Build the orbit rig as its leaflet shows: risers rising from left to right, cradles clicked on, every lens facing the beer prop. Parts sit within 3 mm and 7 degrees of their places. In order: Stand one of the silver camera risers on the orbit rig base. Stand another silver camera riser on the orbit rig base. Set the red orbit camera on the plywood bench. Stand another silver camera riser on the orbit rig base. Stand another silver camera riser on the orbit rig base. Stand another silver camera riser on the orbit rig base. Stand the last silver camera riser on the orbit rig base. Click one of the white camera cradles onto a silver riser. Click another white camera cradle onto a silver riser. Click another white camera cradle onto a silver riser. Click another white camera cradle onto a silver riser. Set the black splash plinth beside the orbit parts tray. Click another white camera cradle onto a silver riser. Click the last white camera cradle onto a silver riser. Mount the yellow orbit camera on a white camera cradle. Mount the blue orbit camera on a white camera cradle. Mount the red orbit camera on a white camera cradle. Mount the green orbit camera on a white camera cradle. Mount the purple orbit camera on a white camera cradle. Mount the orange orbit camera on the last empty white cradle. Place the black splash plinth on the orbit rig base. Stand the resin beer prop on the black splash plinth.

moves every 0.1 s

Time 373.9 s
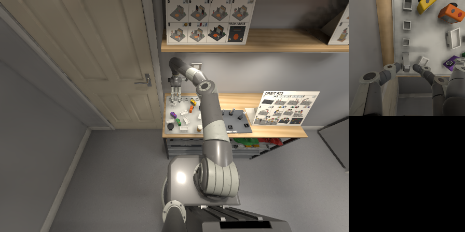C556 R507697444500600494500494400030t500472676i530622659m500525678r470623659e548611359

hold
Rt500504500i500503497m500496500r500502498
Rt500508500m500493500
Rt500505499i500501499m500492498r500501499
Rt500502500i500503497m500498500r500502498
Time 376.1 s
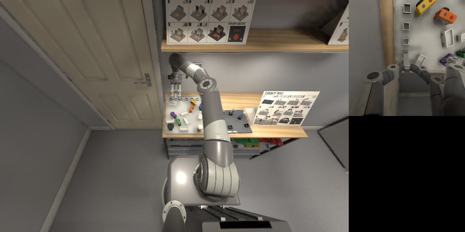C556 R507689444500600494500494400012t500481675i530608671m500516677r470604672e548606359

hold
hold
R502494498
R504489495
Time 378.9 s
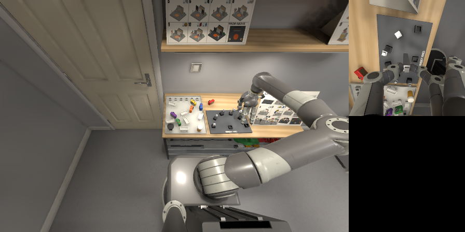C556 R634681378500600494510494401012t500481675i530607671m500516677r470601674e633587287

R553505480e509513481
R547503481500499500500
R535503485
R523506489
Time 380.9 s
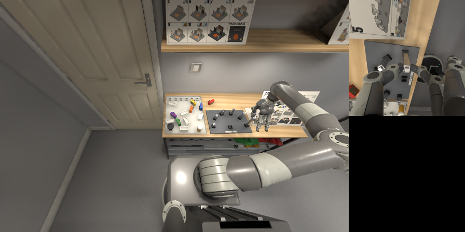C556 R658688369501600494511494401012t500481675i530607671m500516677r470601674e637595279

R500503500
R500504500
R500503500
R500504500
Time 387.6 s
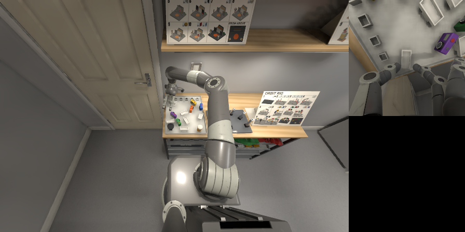C556 R499704427498600494464493407031t500472676i530619662m500526678r470623659e557603357

hold
R501500500t500497501i500504496m500503501r500501499
Rt500481505i500499500m500518504r500494504
Rt500458506i500487509m500541505r500485511
Rt500443500i500477513m500547502r500477515
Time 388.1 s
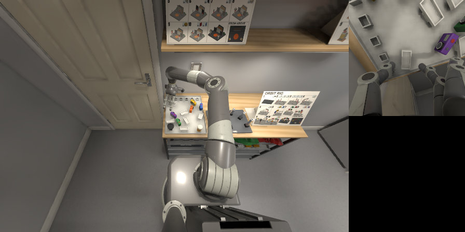C556 R499704427498600494464493407079t500449682i530609670m500551684r470610669e558603357

Rt500451496i500482510m500547496r500482511
Rm500530494
Rt500485495i500493502m500517495
Rt500492497r500504497
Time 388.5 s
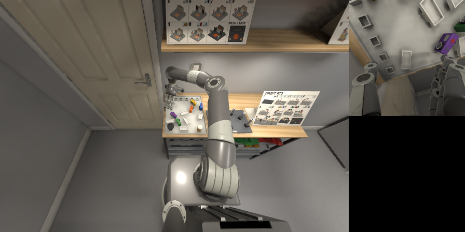C556 R499704427498600494464493407152t500410677i530592678m500589679r470590680e558603357

Rt500496498r500504497
R500499500501500500500t500506499i500491500m500492500r500492498
R500497499502500499500t500511500i500488500m500488500r500489498
R500498499503500499500t500511500i500489500m500488500
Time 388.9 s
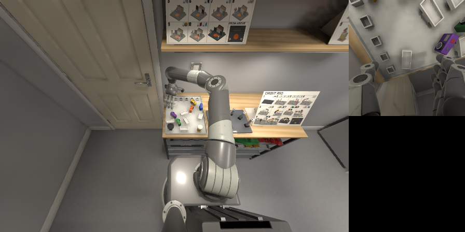C556 R499703427499600496464496407141t500416677i530581679m500580679r470579680e558602357

R499501499t500509499i500489499m500490499r500496497
R500502500t500508499i500489499m500489499r500492498
R500501500t500507500i500489500m500489500r500490500
Rt500507500i500488500m500488500r500489500
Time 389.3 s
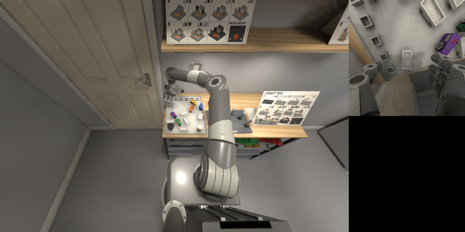C556 R499704427499600497464497407119t500425676i530568678m500568678r470570678e559601357

Rt500507500i500487500m500487500r500488500
Rt500507500i500488500m500488500r500489500
Rt500508499i500488500m500488500r500489499
Rt500509499i500488500m500488500r500488500
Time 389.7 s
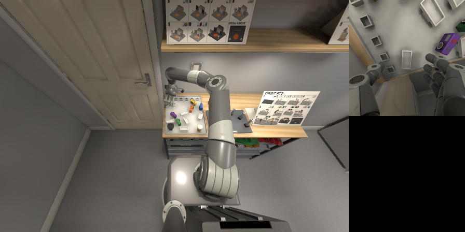C556 R499704427499600497464497407097t500433676i530553678m500553678r470557678e559601357

Rt500509499i500488500m500488500r500488500
Rt500510500i500488500m500488500r500488500
Rt500511500i500488500m500488500r500488500
Rt500511500i500489500m500489500r500488500
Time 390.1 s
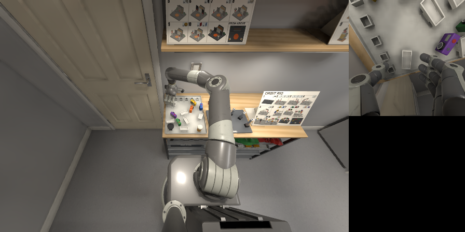C556 R499704427499600497464497407072t500444676i530539678m500539678r470543678e559601357

Rt500511500i500495500m500495500r500488500
Rt500512500i500496500m500496500r500495500
Rt500512500r500495500
R500502500t500512500r500498500
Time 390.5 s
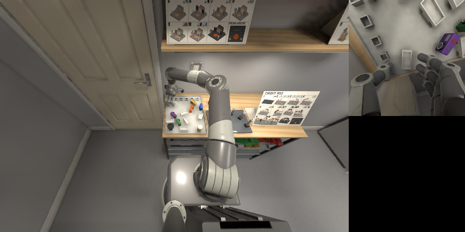C556 R499704427499600497464497407055t500456676i530534678m500534678r470535678e559601357

R500510500t500502500i500498500m500498500r500497500
R500517500t500501500i500499500m500499500r500499500
R500520500t500502500
R501518500t500510498i500496499m500496499r500496499
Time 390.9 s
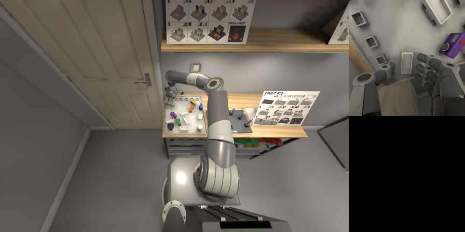C556 R499711427499600497464496407050t500460676i530533678m500533678r470533678e558605358

R501514500t500505500i500501500m500501500r500501500
R500511500t500504500i500498500m500498500r500498500
R500506500t500500501i500502501m500502501r500502501
R500503500r500501500
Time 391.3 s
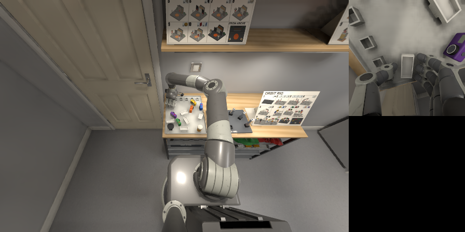C556 R499715427499600497464496407044t500465676i530533678m500532678r470533678e557608358

hold
Rm500501500
Rt500506500i500493500m500493500r500494500
Rt500505500i500497500m500497500r500497500
Rt500507498i500495499m500495499r500497499
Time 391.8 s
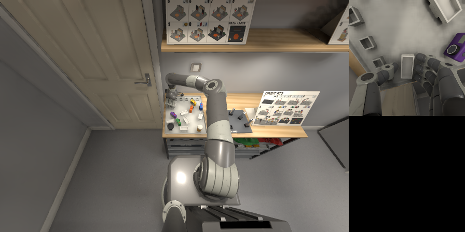C556 R499715427499600497464497407038t500468676i530529678m500529678r470530678e557608358

Rt500504500i500495500m500495500r500496500
Rt500505500i500494500m500495500r500496500
Rm500495500
Rt500504501i500496500m500496500r500496501
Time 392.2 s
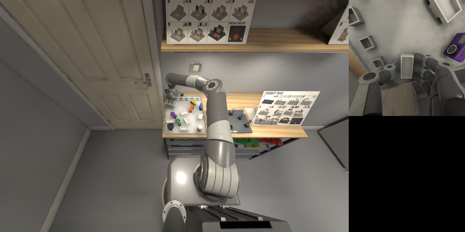C556 R499715427499600497464497407029t500472676i530525678m500525678r470526678e557608358

Rt500499500m500499500r500496500
R500499500t500505498i500496499m500497499r500498499
R500496500t500512496i500493498m500493498r500495498
R501493500t500517494i500492497m500492497r500495498
R501489500t500515495
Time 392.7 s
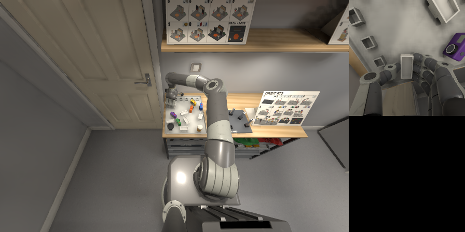C556 R500714427499600497464497407026t500474675i530523678m500524678r470525678e557607358

R500487500r500494498
R500489500t500513496m500492498
R500493499
hold
